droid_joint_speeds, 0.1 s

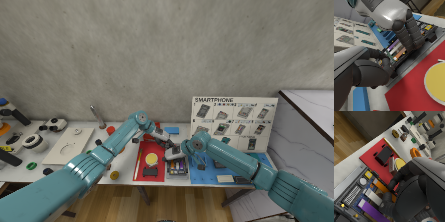R joints 40 22 -63 86 64 -54 -48, 408 -16 20, 9 2 -100, 0 100 2, 1, tips 18 35 106, 19 58 108, 7 43 74. L joints 43 4 -33 55 60 -75 -75, 491 35 30, 0 -3 -100, 5 100 -3, 0, tips 33 -78 95, 29 -110 121, 5 -40 64. Torso joints 369. Base. Camera 128 3 646, 72 2 -70, 3 -100 0

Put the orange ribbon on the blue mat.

[0.00, 0.01, 0.00, 0.02, -0.01, -0.01, 0.02, 1.00, 0.001, 0.010, -0.003, 0.000, 0.000, 0.000, 0.000, 0.000, 0.000, 0.00, 0.00, 0.00, -0.01, 0.00, 0.00, -0.01, 1.00, 0.000, 0.000, 0.000, 0.000, 0.000, 0.000, 0.000, 0.000, 0.000, 0.000, 0.000, 0.000, 0.00]
